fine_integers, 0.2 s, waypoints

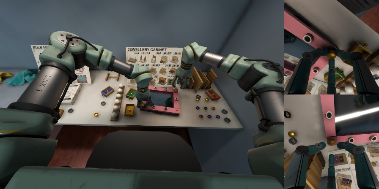R 594 -238 904, 0 1 -100, 68 73 0, 36, tips 0 -26 146, 22 13 147, -23 13 147. L 454 9 857, 0 0 -100, -87 49 0, 20, tips 0 17 146, 16 -9 146, -15 -9 146. Base. Head 2 50. Camera 104 1 1378, 64 2 -77, 3 -100 0
59440,-23826,90396,-11482,-29219,-75,3596,0,-2646,14629,2215,1261,14656,-2265,1276,14664,45369,889,85724,15914,-27070,31,1965,0,1733,14629,1619,-876,14597,-1531,-897,14597,0,0,0,313,8709

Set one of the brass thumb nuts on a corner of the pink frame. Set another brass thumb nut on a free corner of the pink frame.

59461,-23841,90378,-11484,-29224,-56,3629,0,-2696,14676,2274,1295,14649,-2295,1339,14661,45386,818,85600,15911,-27065,13,497,100,992,14278,588,-189,14086,-467,-624,14183,-2,-15,-5,313,8709
